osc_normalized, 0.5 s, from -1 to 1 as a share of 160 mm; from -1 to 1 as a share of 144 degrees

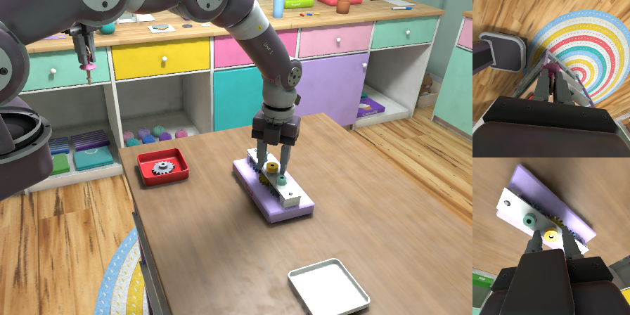R 557 -300 75, -1 1 -100, -31 95 1, 42. L 493 261 212, 0 0 -100, 100 0 0, 14. Base. Camera -119 -693 594, 68 50 -54, 61 -80 3

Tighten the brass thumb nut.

[-0.195, 0.108, 0.547, 0.000, 0.000, 0.006, 0.12, 0.003, 0.000, -0.001, 0.000, 0.000, 0.000, 0.82, 0.000, 0.000, 0.000]
